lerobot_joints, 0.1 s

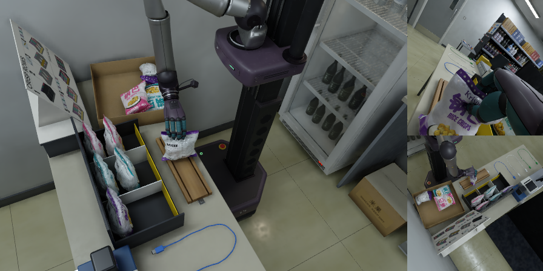R joints 18 71 9 114 -92 -56 -6, 379 154 972, 8 46 -88, 15 87 47, 9, tips 15 34 124, 21 57 125, 4 58 125, -13 55 122, -28 56 110. Torso joints 919. Base. Camera 683 838 1896, -32 -55 -77, -90 42 8
{"j1.pos": 17.6, "j2.pos": 71.1, "j3.pos": 8.8, "j4.pos": 114.4, "j5.pos": -91.6, "j6.pos": -56.2, "j7.pos": -5.6, "grip.pos": 9, "thumb_x.pos": 15.0, "thumb_y.pos": 34.0, "thumb_z.pos": 124.4, "index_x.pos": 21.3, "index_y.pos": 57.2, "index_z.pos": 125.3, "middle_x.pos": 3.8, "middle_y.pos": 58.3, "middle_z.pos": 124.9, "ring_x.pos": -12.9, "ring_y.pos": 54.7, "ring_z.pos": 122.3, "little_x.pos": -28.2, "little_y.pos": 56.1, "little_z.pos": 109.6, "t1.pos": 918.7, "forward.pos": 0.0, "left.pos": 0.0, "turn_left.pos": 0.0}

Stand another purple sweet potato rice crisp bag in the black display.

{"j1.pos": 17.9, "j2.pos": 66.6, "j3.pos": 9.5, "j4.pos": 117.8, "j5.pos": -90.6, "j6.pos": -56.0, "j7.pos": -4.5, "grip.pos": 0, "thumb_x.pos": 15.2, "thumb_y.pos": 40.8, "thumb_z.pos": 122.5, "index_x.pos": 21.1, "index_y.pos": 53.9, "index_z.pos": 124.3, "middle_x.pos": 3.7, "middle_y.pos": 57.4, "middle_z.pos": 124.6, "ring_x.pos": -12.7, "ring_y.pos": 53.9, "ring_z.pos": 121.8, "little_x.pos": -28.0, "little_y.pos": 55.6, "little_z.pos": 109.5, "t1.pos": 918.9, "forward.pos": 0.0, "left.pos": 0.0, "turn_left.pos": 0.0}
